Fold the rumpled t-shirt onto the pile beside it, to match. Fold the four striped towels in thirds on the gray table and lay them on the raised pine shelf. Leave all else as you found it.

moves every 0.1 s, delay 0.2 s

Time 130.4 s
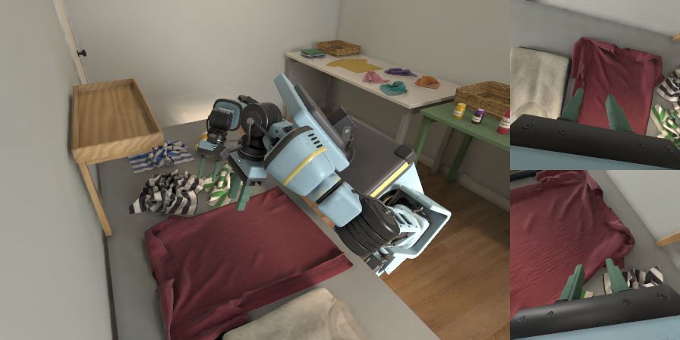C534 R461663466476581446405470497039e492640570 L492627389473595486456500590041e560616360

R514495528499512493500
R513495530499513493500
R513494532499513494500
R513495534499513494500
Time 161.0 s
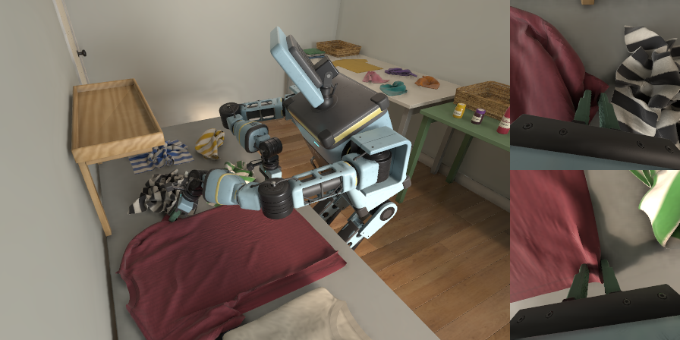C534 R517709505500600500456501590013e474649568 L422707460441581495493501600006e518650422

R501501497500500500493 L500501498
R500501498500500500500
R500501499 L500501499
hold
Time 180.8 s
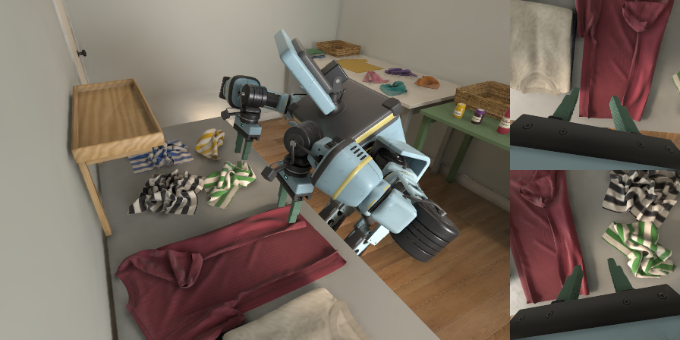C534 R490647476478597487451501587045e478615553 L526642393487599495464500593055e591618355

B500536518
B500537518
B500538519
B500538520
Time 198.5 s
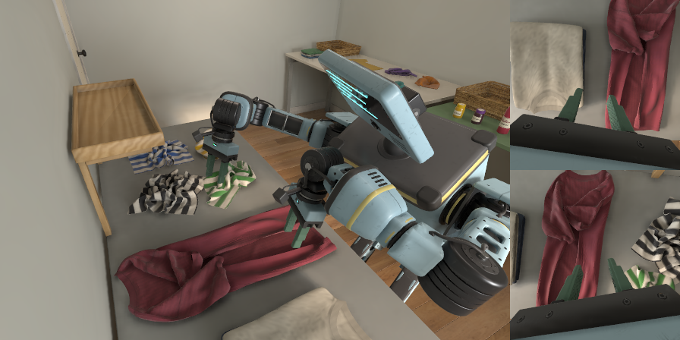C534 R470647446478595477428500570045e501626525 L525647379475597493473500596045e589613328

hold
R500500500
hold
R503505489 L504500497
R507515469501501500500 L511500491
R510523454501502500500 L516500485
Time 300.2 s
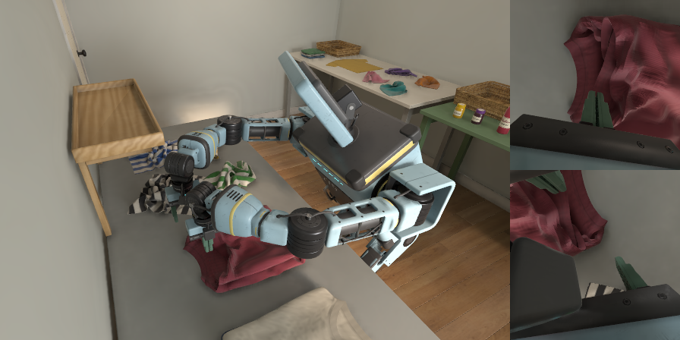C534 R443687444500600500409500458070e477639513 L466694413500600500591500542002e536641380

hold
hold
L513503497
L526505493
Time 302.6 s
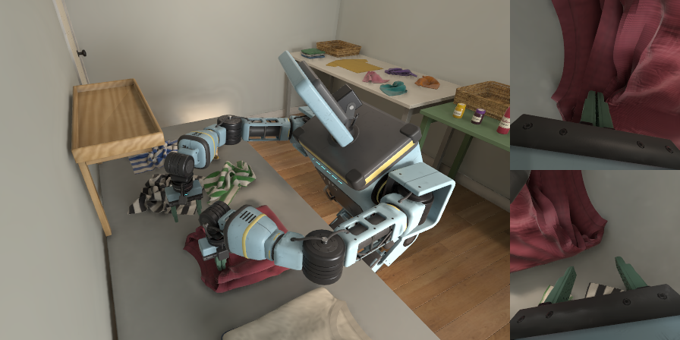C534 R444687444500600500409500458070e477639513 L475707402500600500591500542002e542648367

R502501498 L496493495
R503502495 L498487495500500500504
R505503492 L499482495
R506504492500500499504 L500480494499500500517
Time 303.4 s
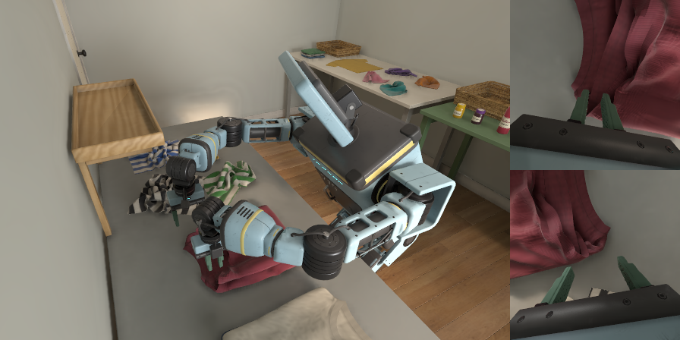C534 R446689440500600500409500458077e477640509 L473697397499600500591501542030e543642366

R505503494 L502491493
R504503495 L502492492500500500521
R504503496 L502494491
R504502496 L502495491
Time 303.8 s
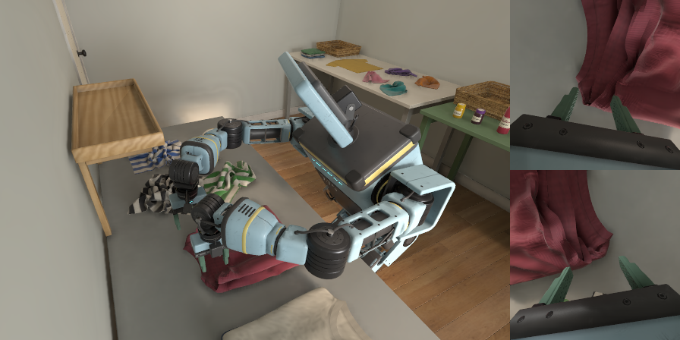C534 R448690437500600500409500458082e478641508 L473693394499600500591501542065e544640365

R503502497
R501501499500500499503 L500499498
hold
R500500500500500500500
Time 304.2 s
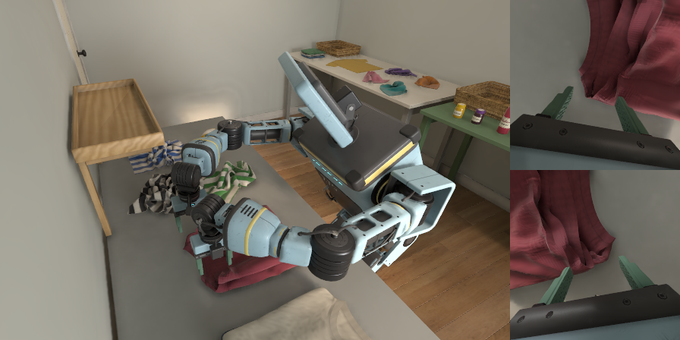C534 R450691436500600500409500458083e478641507 L474691391499600500591501543075e545640363

hold
hold
hold
R497507502501500498497 L499508499501500498500
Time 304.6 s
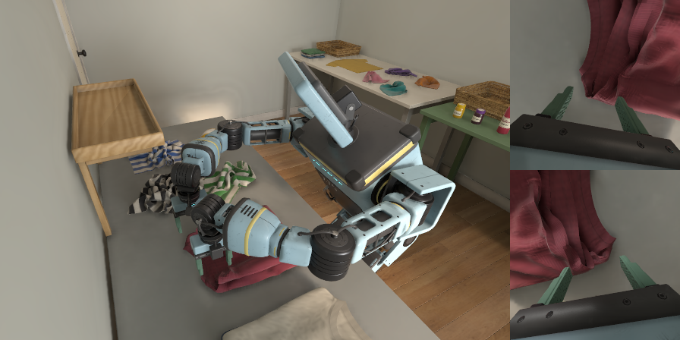C534 R450691436500600500409500458085e478641507 L474691391500600500591501543075e545640363

R495515503502500496495 L499515497502500496503
R496519502502500496500e501507492 L499518496502500495500
R497517501502500497500 L499517497502500496500
R499516501501500498500 L500517499501500497500
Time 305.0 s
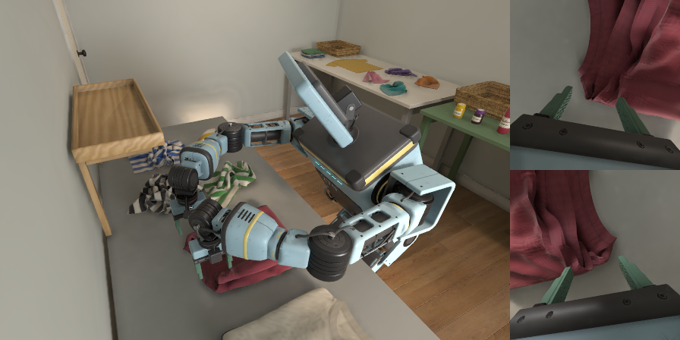C534 R448696437504600502409505458080e478644505 L474696390504600502590495542078e544643365

R500518501 L500518500
R500518501 L500518500
R500517500 L500517500
R500514500 L501514500
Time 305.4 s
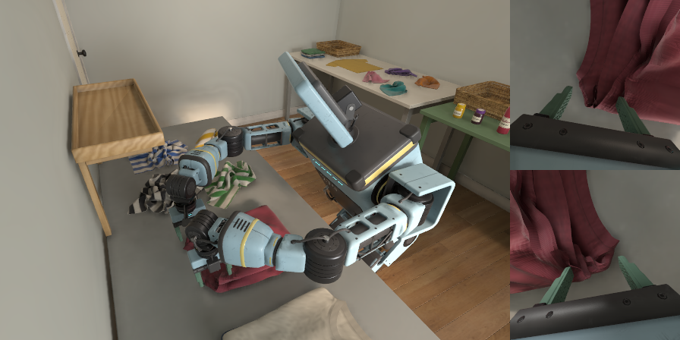C534 R448704437506600503409507458080e478648504 L473704390507600503590492542078e543647366

R500510500 L500510500
R500506500
hold
hold
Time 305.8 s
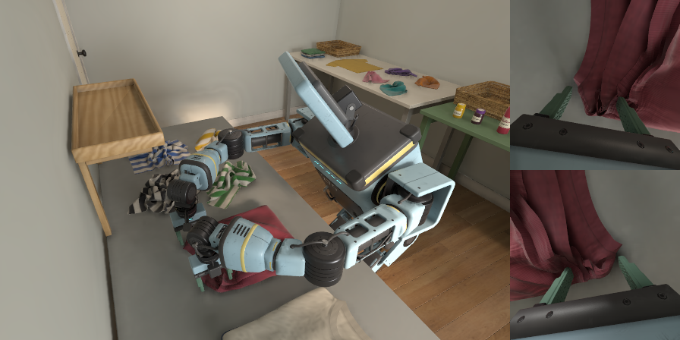C534 R448707437506600503409507458080e479650503 L474708390507600503590492542078e543649366

R500505500500500500491 L500502500500500501492
hold
hold
hold
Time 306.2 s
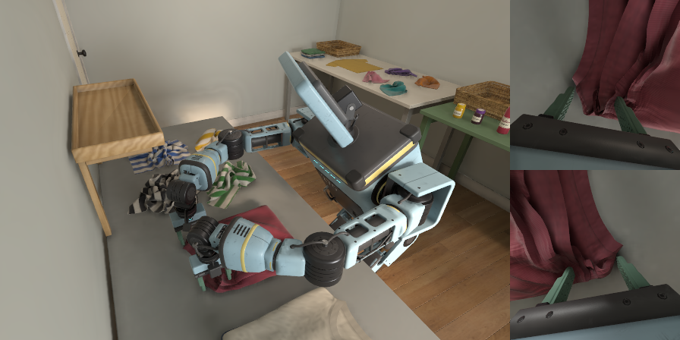C534 R448707437507600504410508458072e479650503 L474708390507600503590493542071e543649366

L499503499500500500497
L499503499500500500509
R499506500499500501490 L499502500500500500491
R499506500499500501490 L499502500500500501490
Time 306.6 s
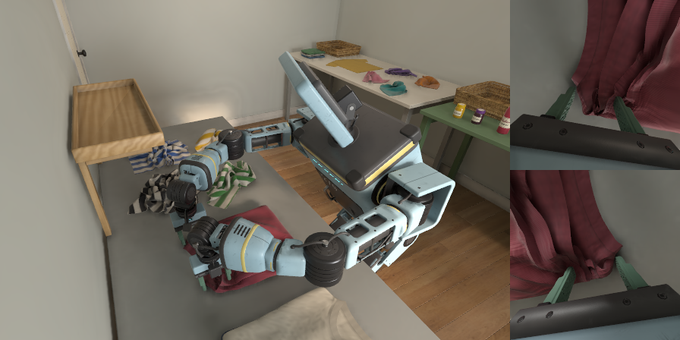C534 R448707437508600504410508458072e479650503 L474708390507600503590492542070e543649366

R499506501499500502490 L500503500500500501490
R500506501500500502490 Le500497499
R500506501500500501490 L501503500499500500490
R500507501500500501491 L501503500
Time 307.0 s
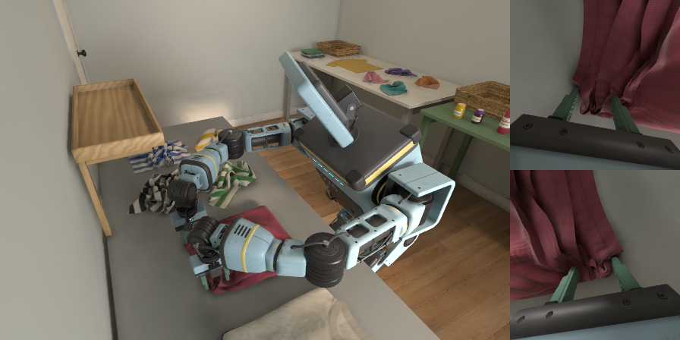C534 R449707437507600503410508458053e478650504 L474708390507600504590492542052e543649366

R501507501500500501490 L502504500500500501490
R501507501 L502504501500500500490
R501507501499500501490 L502504501500500500490
R503508502 L503504501500501500490
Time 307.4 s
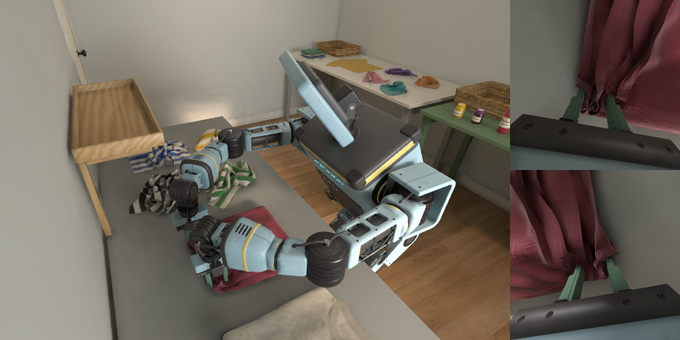C534 R450706438507600504410508458039e478649505 L475708391507600503590493542036e544648365

R503508502500500501490 L503504500500500501492
R503508503500500500490 L504504501500500500500
R503508503500500500490 L504505501500500500490
R504508503500500500490 L504505502500500500490
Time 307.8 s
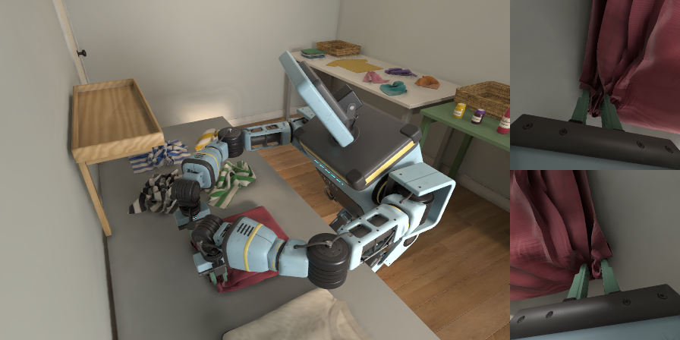C534 R451706438506600503410507458021e478649507 L477707391506600503590493542021e545648364

R505508503 L504505502
R504508502500500500493 L503505501
R502508502500500500493
R501508502501500500505
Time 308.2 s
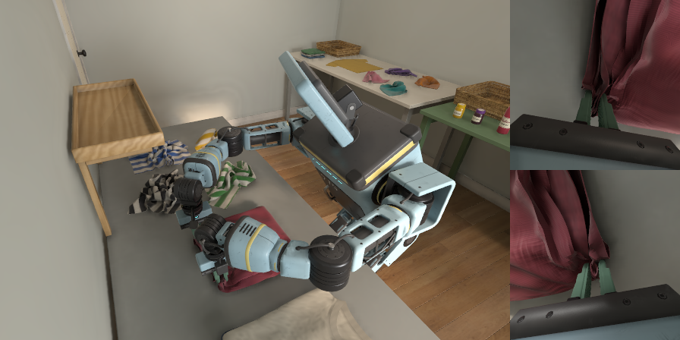C534 R453706439506600503410506458009e477649509 L478707392506600503590494542012e546648362

hold
hold
R499501500500500500500 L499501500500500500500
hold
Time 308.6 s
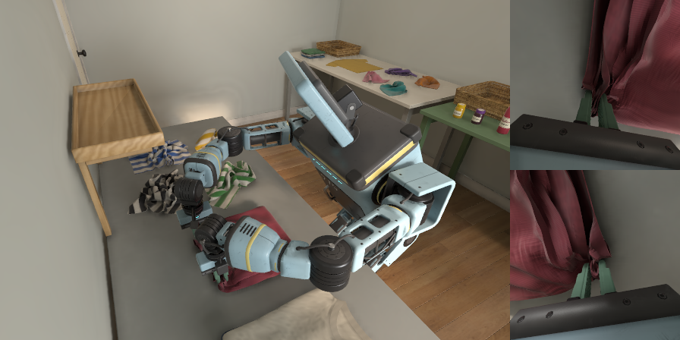C534 R453706439506600503410506458014e477649509 L478707392506600503590494542012e546648362

R500502500500500500497 L500502500500500500503
R500502500500500500509
hold
hold
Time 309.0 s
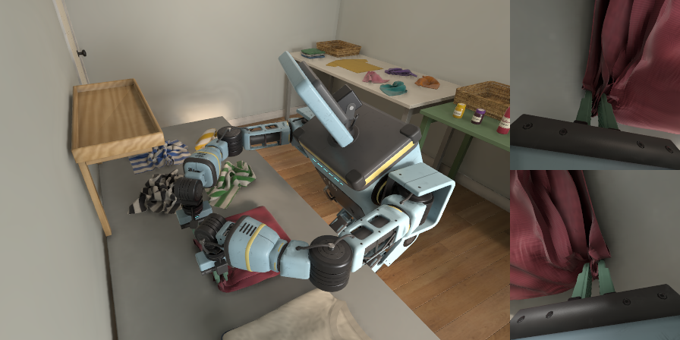C534 R453706439506600503410506458014e477649508 L478707392505600503590494543012e546648362

R500502500500500500486 L500502500500500499488
hold
hold
hold
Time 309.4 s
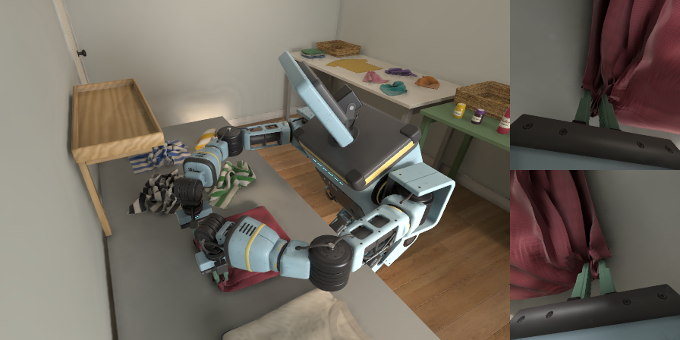C534 R453706439506600503410506458014e477649508 L478707392506600503590493543008e546648363

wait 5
R500503501
hold
hold
R502495501499500502500 L501494499499500502500
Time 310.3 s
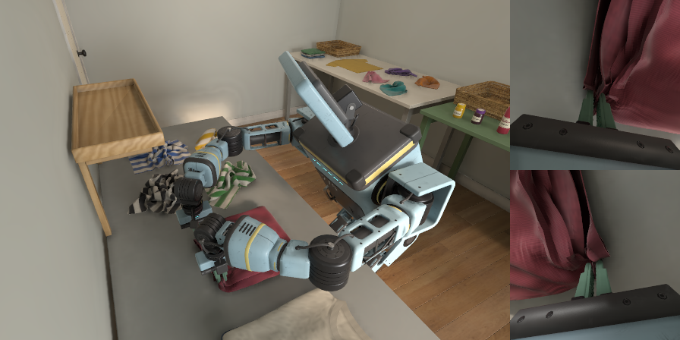C534 R453706439506600503410506458006e477649508 L478707392506600503590493543008e546648363

R503487502498500503500 L502486500499500504500
R504481503498500504500 L503480500498501504500
R504479503498500504500 L503478501498501504500
R504478502498500504500 L503477501498500504500
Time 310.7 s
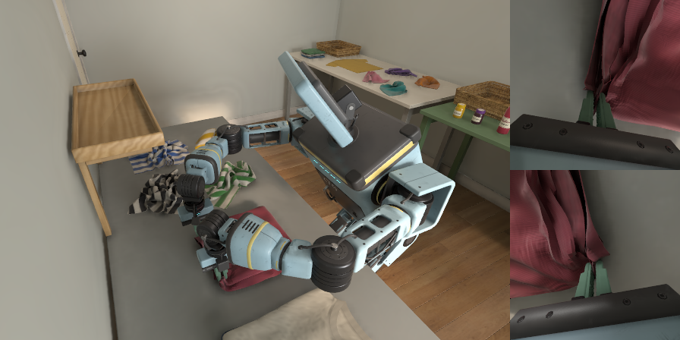C534 R454701440502600501410502457006e477647512 L478702392502600501591498542007e547645360

R505478502498501504500 L504477501498500504500
R506476503499501504500 L505476502498500504500
R506476503499500504500e500484509 L505475502498500504500e507482495
R506475503497500505500 L505475502498500505500e508482494
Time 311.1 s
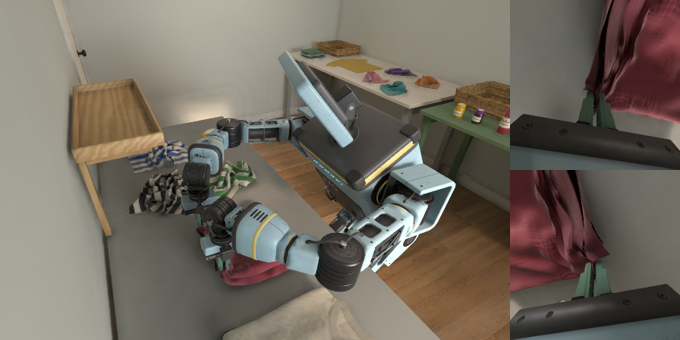C534 R456692441496600498409495458006e476642516 L480692393495600498591505542007e550640358

R507474503497500507500 L506473502497500507500
R508472504497500507500 L508472503496500508500
R508471504497500507500 L509471504496500507500
R508471504496500508500 L509471504497500507500
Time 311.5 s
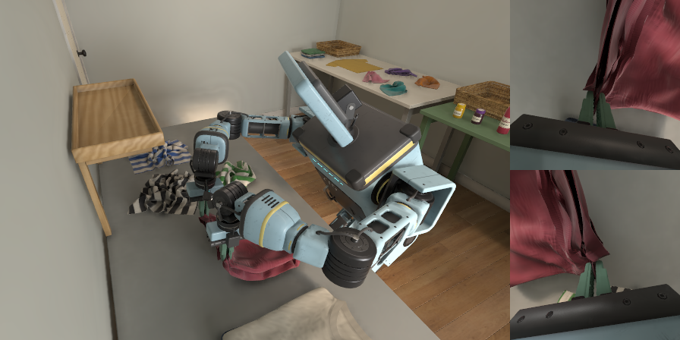C534 R459680442487599494410486458006e476636521 L483680394486599494590515542007e554633355

R508470504496500508500 L509470504497500507500
R508470503497500507500e503483508 L508470503497500507500
R507470503497500507500e504481507 L506470503496500508500
R505471502497500508500 L505471502496500508500
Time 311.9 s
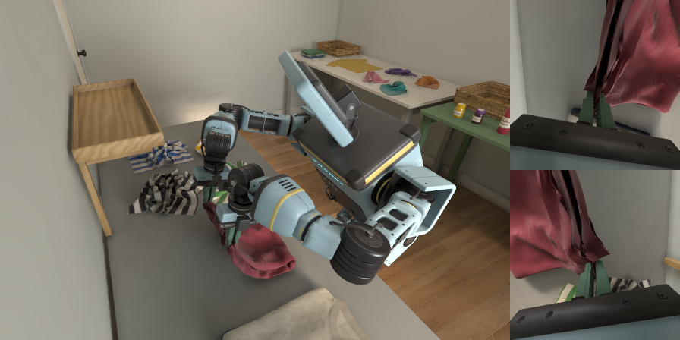C534 R463667444476596489413473459006e477629525 L487667396476596489587526541007e558627353

R504471502497500508500 L505472502496501507500e508482500
R503470502496500508500 L504471502497500507500
R503471502496500507500 L504470502497500508500
R503471502497500507500 L503471501497500508500
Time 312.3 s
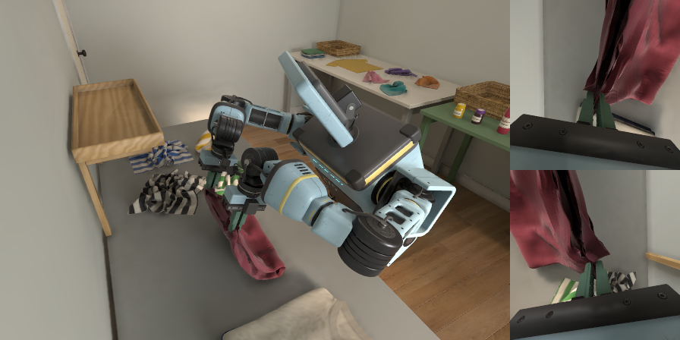C534 R465655445465592484416462461006e479622528 L489655397465592484584538539007e561620353

R502471501497500508500 L502471501496500508500
R501471500496500508500 L501472500496500507500
R500472500496500508500 L500471500496500507500
R499473500497500507500e506485502 L499472500497500507500
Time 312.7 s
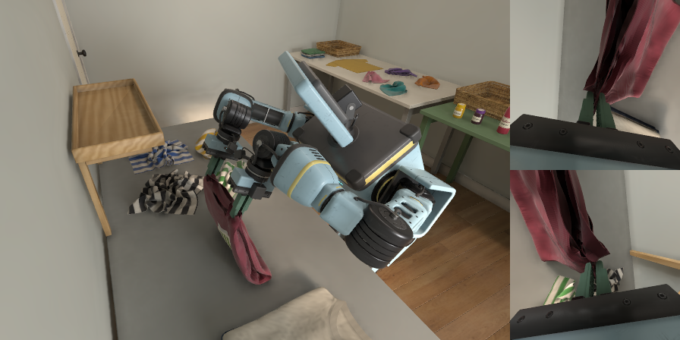C534 R466642445455587479421451463006e480617529 L490642397455587479579549536007e564614353

R498472499498500506500 L498473499497500507500
R497473498498500506500 L497473498497500506500
R495474498497500506500 L496474498498500506500e505487505
R494474497497501506500 L494474498498500506500
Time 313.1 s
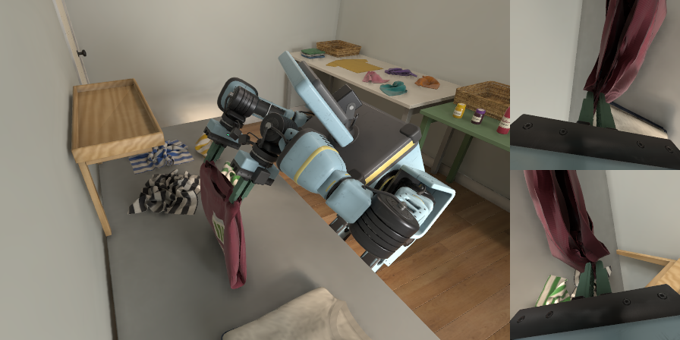C534 R465631445448582476426443465006e483611530 L489630397448582475574558534007e565609355

R494474497498500505500 L494474497497500506500
R493474496498500506500 L493474497497500506500
R492477497497500506500 L492477497498500505500
R495485498 L495485498498500504500
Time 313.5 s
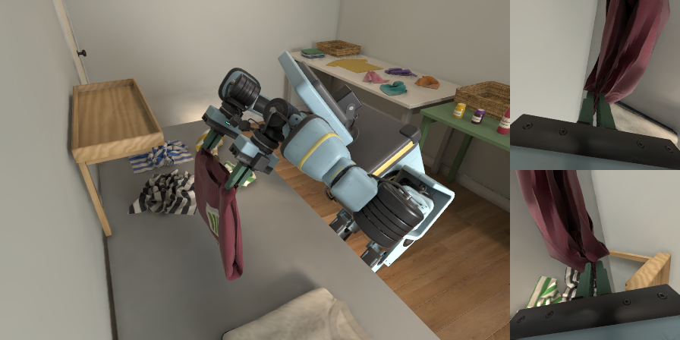C534 R463619444442577473431436467006e485607528 L487619396441576473569565532007e566605357

L498495499499500502500
hold
hold
hold
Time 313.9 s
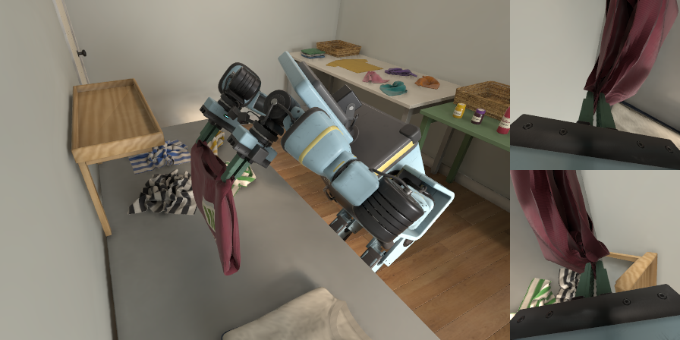C534 R461616443439574472433433469006e485606528 L485616395439574472567567531007e566604358

hold
hold
hold
hold
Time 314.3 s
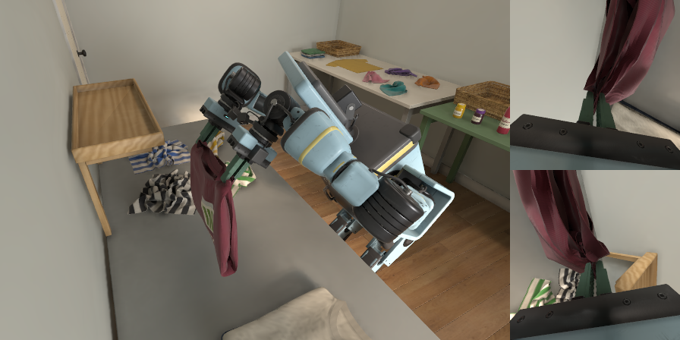C534 R461616443440574472433433469006e485606528 L485616395439574472567567531007e566604358

hold
hold
hold
hold
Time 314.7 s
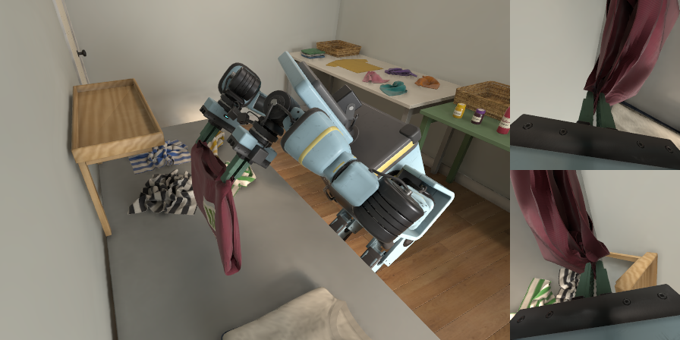C534 R461616443440574472433433469006e485606528 L485616395439574472567567531007e566604358

hold
hold
hold
hold
hold
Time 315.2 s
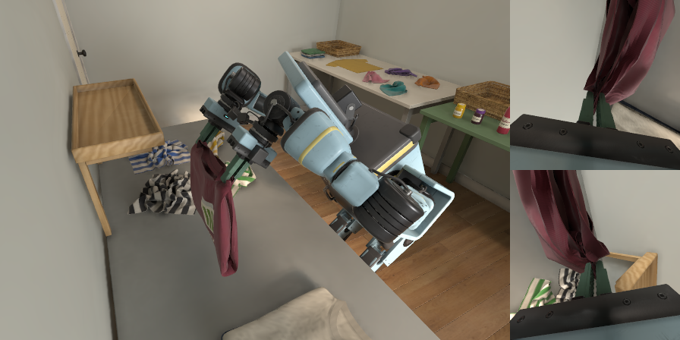C534 R461616443440574472433433469006e485606528 L485616395439574472567567531007e566604358

B499503500
B498507500
B497510500
B496513500
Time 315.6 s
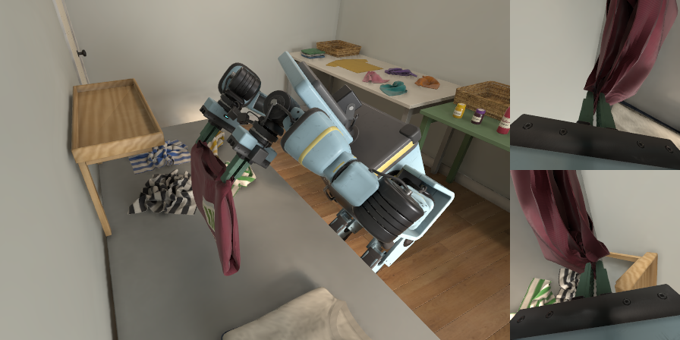C534 R462616443440574472432433469006e486606527 L486616395439574472567567531007e567604357

B495517500
B493520500
B492523500
B492525500
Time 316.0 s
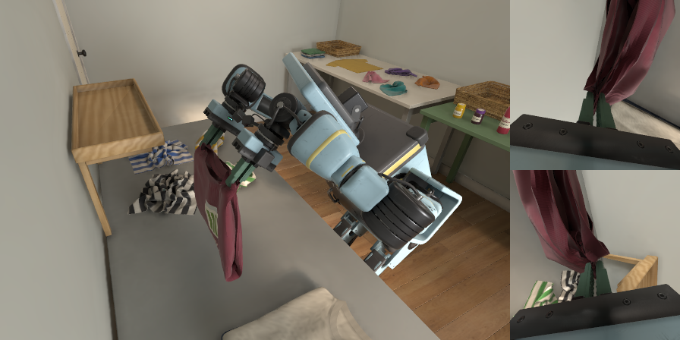C534 R466616438440574472432433469006e491606522 L490616390439574472567567531007e572604352

L501499500 B492528500
B491530500
B490532500
B489534500
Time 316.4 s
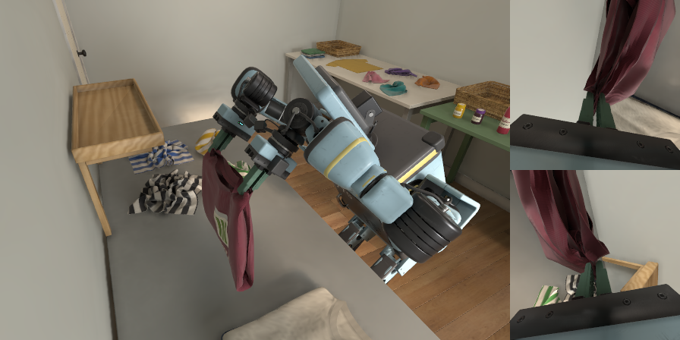C534 R474616429440574472432433469006e499606513 L498616381439574472567567531007e580604343

B488536500
B488537500
B488538500
B488539500
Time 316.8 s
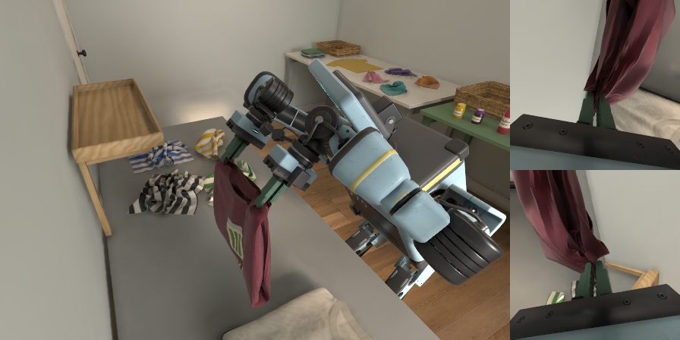C534 R485616418440574472432433469006e510606501 L509616370439574472567567531007e591604331

B488539499
B487540499
B487540500
B488539500
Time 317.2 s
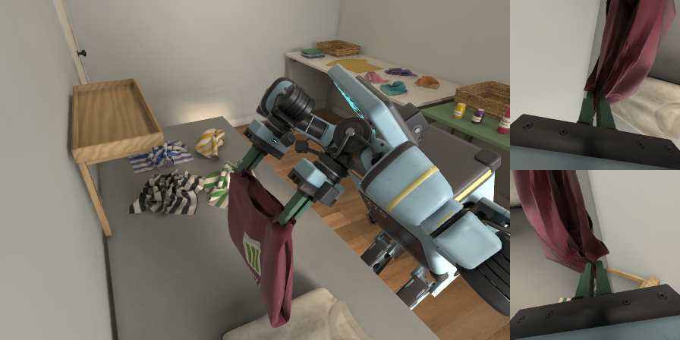C534 R497616405439574472432433469006e523606488 L521616357439574472567567531007e603604318

B488538500
B488537500
B489535500
B489534500
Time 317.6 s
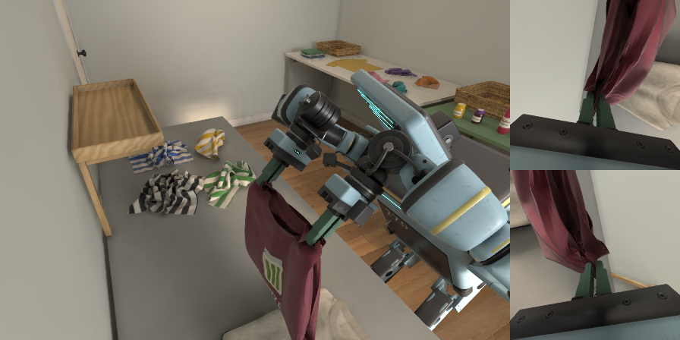C534 R509616392439574472432433469006e534606475 L533616344439574472567567531007e615604305

B490533500
B490531500
B491528500
B492525500
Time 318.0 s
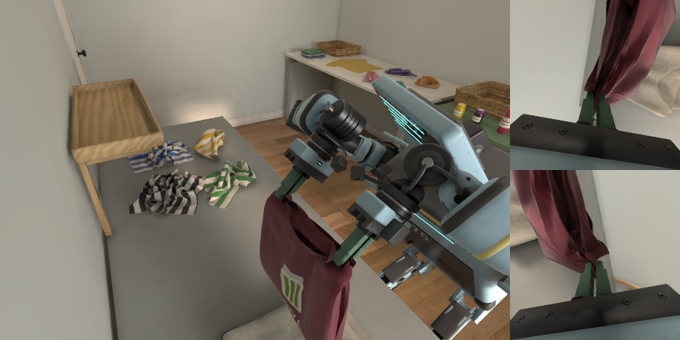C534 R519616381439574472432433469006e544606464 L543616333439574472567567531007e625604294

B493522500
B494520500
B495517500
B496514500
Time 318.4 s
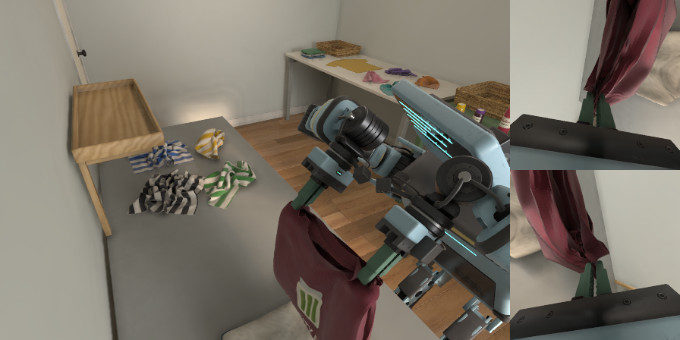C534 R527616372439574472432433469006e551606456 L551616324439574472567567531007e632604286

B496510500
B497506500
B499503500
hold
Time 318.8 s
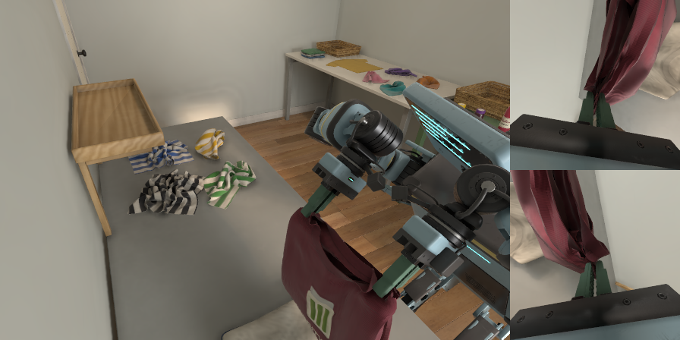C534 R531616368439574472432433469006e555606453 L555616320439574472567567531007e636604283

hold
hold
hold
hold
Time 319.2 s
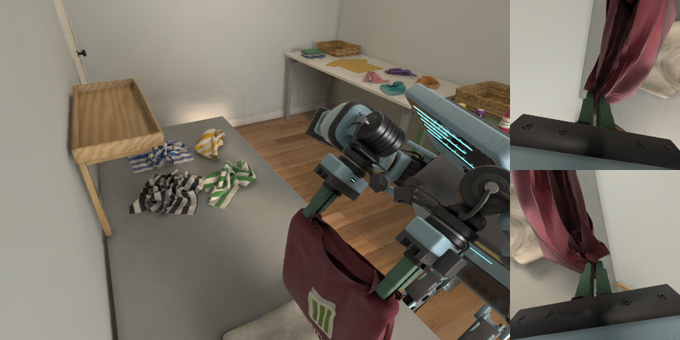C534 R531616368440574472432433469006e555606453 L555616320439574472567567531007e636604283

hold
hold
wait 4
R498500499 L498500499
R487500494499500502500 L486500493499500502500
